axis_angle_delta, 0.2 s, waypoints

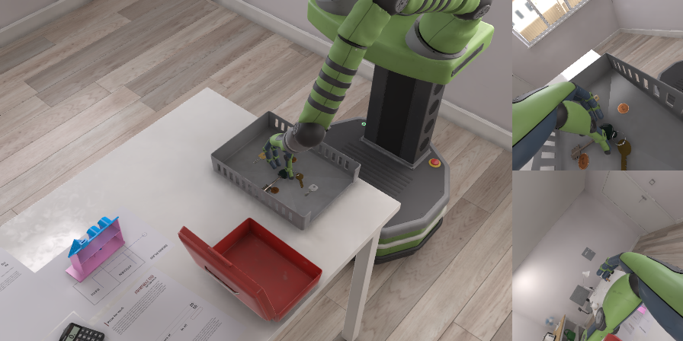R 653 -122 582, 75 66 -7, 66 -75 1, 118, tips 15 -28 141, 23 110 144, 6 110 144. L 607 49 27, 0 2 -100, 12 99 2, 44, tips 15 -11 147, 23 -70 144, 6 -71 144. Camera 1570 832 1345, -50 -46 -73, -67 74 -1

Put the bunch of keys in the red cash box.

right position: 0.0 0.0 0.0; rotation: -0.36 -0.93 0.01 0.1
left position: 0.0 0.1 -0.4; gripper: 4.5; thumb: 0.0 0.0 0.0; index: 0.0 0.0 0.0; middle: 0.0 0.0 0.0
